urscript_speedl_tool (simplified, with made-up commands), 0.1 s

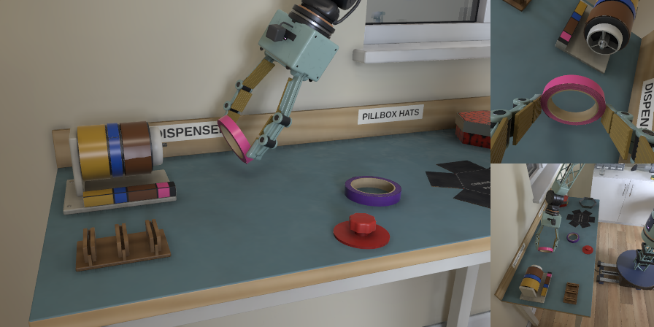R -5 257 890, -51 86 -1, -51 -30 81, 101. Camera 350, 0 34 94, 100 0 0

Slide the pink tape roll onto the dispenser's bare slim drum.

speedl(in_tool([0.118, 0.048, 0.101, 0.14, 0.77, 0.83]), a=5)
rq_move(125)
